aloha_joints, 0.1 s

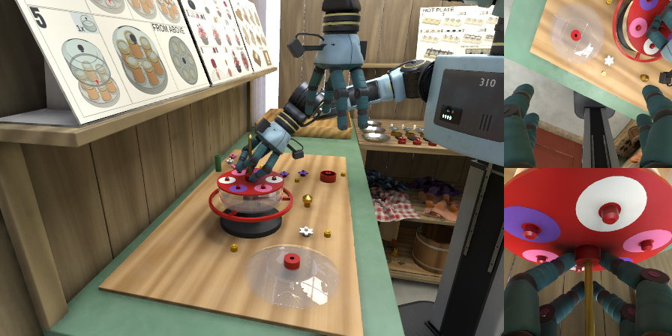R joints 69 28 -67 93 -145 79 148, 642 -96 152, 68 2 -73, -1 100 1, 21, tips 19 -19 130, 19 18 131, -19 6 130, -19 -6 130. L joints 124 17 -105 68 -59 98 -41, 517 78 316, 0 0 -100, 0 -100 0, 112, tips 19 66 131, 19 -66 131, -19 -66 131, -19 66 131. Torso joints 648. Base. Camera 795 584 427, -22 -91 -36, -97 24 -1
[2.157, 0.289, -1.830, 1.182, -1.026, 1.716, -0.712, 1.00, 0.019, 0.066, 0.131, 0.019, -0.066, 0.131, -0.019, -0.066, 0.131, -0.019, 0.066, 0.131, 1.205, 0.488, -1.174, 1.622, -2.524, 1.374, 2.589, 0.19, 0.019, -0.019, 0.130, 0.019, 0.018, 0.131, -0.019, 0.006, 0.130, -0.019, -0.006, 0.130, 0.648, 0.000, 0.000, 0.000]

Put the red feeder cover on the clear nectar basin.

[2.157, 0.289, -1.830, 1.182, -1.026, 1.716, -0.711, 1.00, 0.019, 0.066, 0.131, 0.019, -0.066, 0.131, -0.019, -0.066, 0.131, -0.019, 0.066, 0.131, 1.187, 0.491, -1.182, 1.617, -2.540, 1.354, 2.595, 0.05, 0.019, -0.011, 0.128, 0.019, 0.005, 0.126, -0.019, -0.007, 0.124, -0.019, 0.007, 0.124, 0.648, 0.000, 0.000, 0.000]
